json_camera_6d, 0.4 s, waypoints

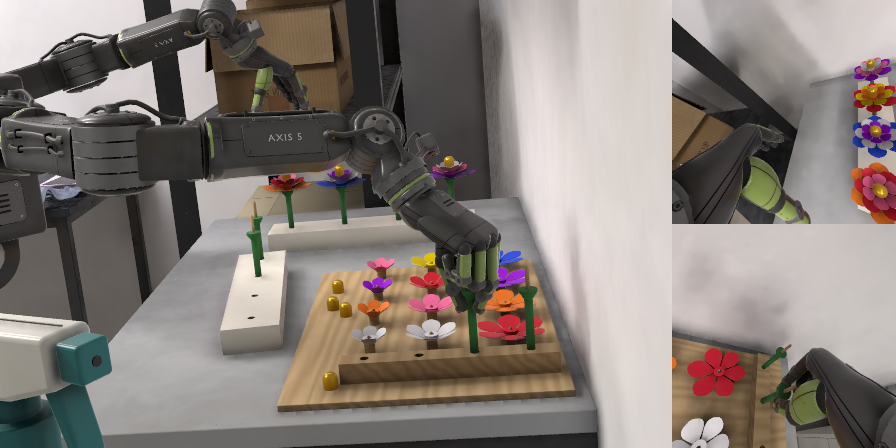R 159 91 1173, 11 97 23, 84 4 -54, 0, tips 15 34 124, 16 55 126, 6 43 71, -10 41 63, -21 39 57. L -107 -212 1933, 10 97 24, -80 22 -56, 96, tips 15 12 123, 21 -106 124, 4 -106 125, -13 -107 122, -28 -104 102. Base. Camera 482, -10 -97 -24
{"right": {"position": [0.159, 0.091, 1.173], "rotation": [0.529, -0.252, 0.810, 0.842, 0.038, -0.539], "gripper": 0.000, "thumb": [0.015, 0.034, 0.124], "index": [0.016, 0.055, 0.126], "middle": [0.006, 0.043, 0.071], "ring": [-0.010, 0.041, 0.063], "little": [-0.021, 0.039, 0.057]}, "left": {"position": [-0.107, -0.212, 1.933], "rotation": [0.594, 0.137, -0.793, -0.799, 0.219, -0.561], "gripper": 0.096, "thumb": [0.015, 0.012, 0.123], "index": [0.021, -0.106, 0.124], "middle": [0.004, -0.106, 0.125], "ring": [-0.013, -0.107, 0.122], "little": [-0.028, -0.104, 0.102]}, "base": [0.000, 0.000, 0.000]}

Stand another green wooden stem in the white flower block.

{"right": {"position": [0.138, 0.047, 1.181], "rotation": [0.468, -0.255, 0.846, 0.877, 0.020, -0.480], "gripper": 0.000, "thumb": [0.016, 0.039, 0.123], "index": [0.018, 0.050, 0.124], "middle": [0.006, 0.043, 0.069], "ring": [-0.010, 0.042, 0.061], "little": [-0.021, 0.040, 0.055]}, "left": {"position": [-0.107, -0.212, 1.933], "rotation": [0.594, 0.136, -0.793, -0.799, 0.219, -0.561], "gripper": 0.096, "thumb": [0.015, 0.012, 0.123], "index": [0.021, -0.106, 0.124], "middle": [0.004, -0.106, 0.125], "ring": [-0.013, -0.107, 0.122], "little": [-0.028, -0.104, 0.102]}, "base": [0.000, 0.000, 0.000]}
